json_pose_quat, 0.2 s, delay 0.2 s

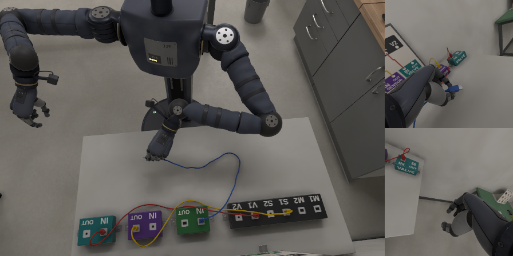R 451 -350 235, -1 0 -100, 98 -20 -1, 14, tips 15 26 124, 15 67 126, 7 43 74, -10 40 66, -21 39 60. L 471 29 110, 24 -27 -93, -94 17 -29, 3, tips 15 -33 124, 16 -59 125, 7 -45 63, -10 -43 56, -22 -41 51. Base. Camera 735 228 985, -43 -7 -90, -19 98 1
{"right": {"position": [0.451, -0.350, 0.235], "rotation": [0.003, -0.775, -0.632, 0.002], "gripper": 0.014, "thumb": [0.015, 0.026, 0.124], "index": [0.015, 0.067, 0.126], "middle": [0.007, 0.043, 0.074], "ring": [-0.010, 0.040, 0.066], "little": [-0.021, 0.039, 0.060]}, "left": {"position": [0.471, 0.029, 0.110], "rotation": [0.009, -0.618, 0.765, -0.183], "gripper": 0.003, "thumb": [0.015, -0.033, 0.124], "index": [0.016, -0.059, 0.125], "middle": [0.007, -0.045, 0.063], "ring": [-0.010, -0.043, 0.056], "little": [-0.022, -0.041, 0.051]}, "base": [0.000, 0.000, 0.000]}

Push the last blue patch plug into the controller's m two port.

{"right": {"thumb": [0.014, 0.026, 0.124], "middle": [0.006, 0.043, 0.074], "ring": [-0.010, 0.040, 0.065], "little": [-0.021, 0.039, 0.059]}, "left": {"position": [0.477, 0.131, 0.118], "rotation": [0.085, -0.555, 0.815, -0.143], "gripper": 0.000, "thumb": [0.016, -0.046, 0.120], "index": [0.018, -0.046, 0.120], "little": [-0.021, -0.041, 0.051]}}
